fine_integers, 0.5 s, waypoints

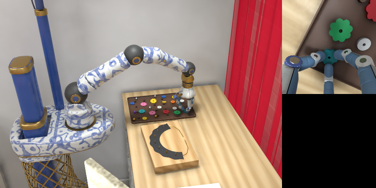R 637 92 865, 1 1 -100, -6 100 1, 21, tips 0 -17 146, 17 9 147, -17 9 147. Base. Camera 245 -1366 1871, 8 85 -52, 99 -12 -4
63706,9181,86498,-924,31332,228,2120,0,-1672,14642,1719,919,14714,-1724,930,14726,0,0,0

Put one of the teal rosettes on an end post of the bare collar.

58225,3111,94298,-925,31294,218,643,0,-1020,14357,735,454,14287,-673,378,14227,4,1,0
